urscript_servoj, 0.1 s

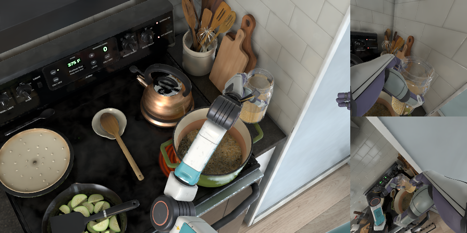R joints 68 36 -22 117 -95 80 -81, 466 -38 413, -16 94 -29, 95 7 -30, 93, tips 15 -10 122, 21 103 119, 4 105 123, -13 105 119, -28 101 98. L joints 53 38 -20 107 51 -75 73, 623 167 272, 29 -72 -63, -93 -36 -3, 87, tips 20 4 123, 18 -100 120, 3 -96 123, -12 -95 119, -28 -95 102. Torso joints 435. Camera -179 405 1330, 55 0 -84, 3 -100 2
servoj([1.1877, 0.6273, -0.3811, 2.0355, -1.6512, 1.4015, -1.4054]) # right
rq_move(0) # right
set_thumb([0.015, -0.010, 0.122]) # right
set_index([0.021, 0.103, 0.119]) # right
set_middle([0.004, 0.105, 0.123]) # right
set_ring([-0.013, 0.105, 0.119]) # right
set_little([-0.028, 0.101, 0.098]) # right
servoj([0.9252, 0.6612, -0.3494, 1.8642, 0.8929, -1.3154, 1.2709]) # left
rq_move(16) # left
set_thumb([0.020, 0.004, 0.123]) # left
set_index([0.018, -0.100, 0.120]) # left
set_middle([0.003, -0.096, 0.123]) # left
set_ring([-0.012, -0.095, 0.119]) # left
set_little([-0.028, -0.095, 0.102]) # left
set_torso([0.435])

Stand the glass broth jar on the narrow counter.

servoj([1.1870, 0.6279, -0.3801, 2.0369, -1.6500, 1.4014, -1.4052]) # right
servoj([0.9775, 0.5951, -0.3860, 1.7440, 0.9966, -1.2658, 1.1142]) # left
rq_move(57) # left
set_thumb([0.024, -0.043, 0.117]) # left
set_index([0.019, -0.079, 0.123]) # left
set_middle([0.004, -0.082, 0.122]) # left
